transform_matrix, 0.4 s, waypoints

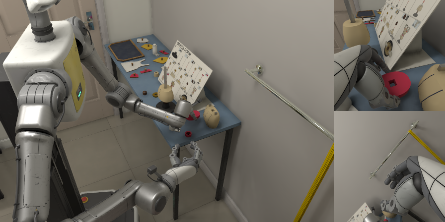R 501 -235 1160, 10 99 -3, 99 -10 4, 37, tips 14 24 134, 26 77 135, 7 77 135, -11 43 71. L 618 280 866, 49 20 -85, 39 -92 0, 38, tips 12 -10 134, 16 -80 135, 7 -48 68, -11 -46 60. Base. Camera 385 -935 1916, 6 77 -64, 100 -9 -1
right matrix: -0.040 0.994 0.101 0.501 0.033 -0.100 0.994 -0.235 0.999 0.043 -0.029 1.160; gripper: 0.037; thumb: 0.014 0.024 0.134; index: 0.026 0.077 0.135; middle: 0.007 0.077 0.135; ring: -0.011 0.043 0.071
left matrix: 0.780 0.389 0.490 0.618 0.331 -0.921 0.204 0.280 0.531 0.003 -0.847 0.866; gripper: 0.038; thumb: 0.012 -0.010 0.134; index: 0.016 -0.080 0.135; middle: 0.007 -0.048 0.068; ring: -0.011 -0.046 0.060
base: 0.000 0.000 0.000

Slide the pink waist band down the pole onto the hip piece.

right matrix: -0.039 0.994 0.102 0.502 0.034 -0.101 0.994 -0.235 0.999 0.043 -0.030 1.160; thumb: 0.014 0.025 0.134; ring: -0.011 0.043 0.072
left matrix: 0.835 0.179 0.520 0.597 0.150 -0.984 0.098 0.302 0.530 -0.004 -0.848 1.008; gripper: 0.023; thumb: 0.013 -0.025 0.133; index: 0.018 -0.067 0.133
